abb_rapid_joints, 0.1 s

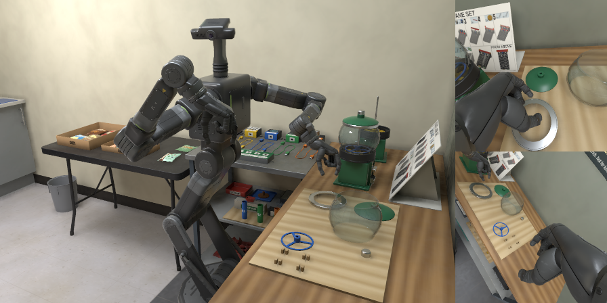R joints -36 76 85 103 106 -105 -20, 261 -507 404, 0 0 -100, 88 48 0, 36, tips 15 12 125, 15 81 126, 6 44 74, -10 41 66, -21 39 60. L joints 74 26 -93 113 28 -84 128, 468 3 145, 20 -40 -90, -89 -45 0, 23, tips 15 -21 124, 15 -74 125, 7 -43 74, -10 -40 66, -21 -39 60. Torso joints 389. Base. Camera 742 -1370 718, -44 83 -33, 89 46 -2
T_ROB_R: MoveAbsJ [-35.7,76.4,84.6,103.0,106.0,-105.0,-19.5], vmax, fine, tool0;
T_ROB_R: g_MoveTo 35.8;
T_ROB_R: Set_thumb [15.0,11.8,124.7];
T_ROB_R: Set_index [15.4,81.4,125.8];
T_ROB_R: Set_middle [6.3,43.7,74.0];
T_ROB_R: Set_ring [-9.6,40.5,65.9];
T_ROB_R: Set_little [-20.9,38.7,59.8];
T_ROB_L: MoveAbsJ [74.5,25.7,-93.4,113.4,28.4,-83.7,128.4], vmax, fine, tool0;
T_ROB_L: g_MoveTo 22.8;
T_ROB_L: Set_thumb [15.2,-20.6,124.0];
T_ROB_L: Set_index [15.3,-73.6,125.3];
T_ROB_L: Set_middle [6.6,-43.3,74.5];
T_ROB_L: Set_ring [-9.8,-40.1,66.2];
T_ROB_L: Set_little [-21.4,-39.2,59.8];
Set_torso [388.9];
Set_base [0.0,0.0,0.0];

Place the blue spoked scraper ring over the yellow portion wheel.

T_ROB_R: MoveAbsJ [-35.8,76.2,84.4,102.3,105.9,-105.0,-20.3], vmax, fine, tool0;
T_ROB_R: g_MoveTo 35.7;
T_ROB_R: Set_thumb [15.7,11.1,124.7];
T_ROB_R: Set_middle [6.3,43.7,73.9];
T_ROB_R: Set_ring [-9.7,40.9,65.8];
T_ROB_R: Set_little [-20.6,38.6,59.9];
T_ROB_L: MoveAbsJ [74.4,25.0,-93.5,113.0,28.4,-84.1,128.5], vmax, fine, tool0;
T_ROB_L: g_MoveTo 23.0;
T_ROB_L: Set_thumb [15.0,-20.4,124.0];
T_ROB_L: Set_index [15.1,-73.8,125.3];
T_ROB_L: Set_middle [6.6,-43.3,74.6];
T_ROB_L: Set_ring [-9.8,-40.2,65.7];
T_ROB_L: Set_little [-21.4,-39.2,60.0];
Set_base [-1.1,-17.4,0.1];
